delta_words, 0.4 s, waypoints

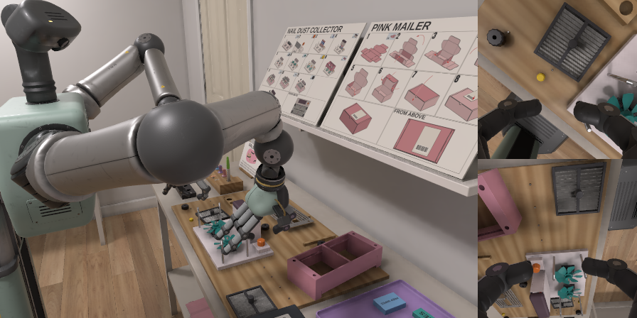R 37 439 740, -9 97 24, -93 0 -37, 46, tips 0 -32 129, 23 100 132, 0 31 131, -23 100 131. L -167 504 1105, 10 97 21, 86 3 -52, 30, tips 0 25 129, 23 -100 131, 0 -23 131, -23 -103 129. Base. Camera 614, -1 32 95, 100 4 0

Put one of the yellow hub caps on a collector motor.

R right 1 down 1 open 1t500500500i500504496m500500500r500503497 L left 20 down 51 away 25 tipaway 2 cw 7 tipleft 1 open 1t500500500i500497497m500500500r500500500 B500500500
